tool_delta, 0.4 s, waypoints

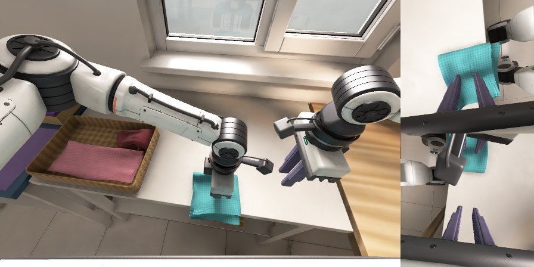R 220 407 180, 0 100 0, 11 0 99, 24. L 53 510 184, -1 100 0, -14 0 -99, 30. Base. Head 0 52. Camera 1298, 0 79 61, 100 0 0

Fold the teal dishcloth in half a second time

R500500500 L501508516500501500500 B500500500 E500500
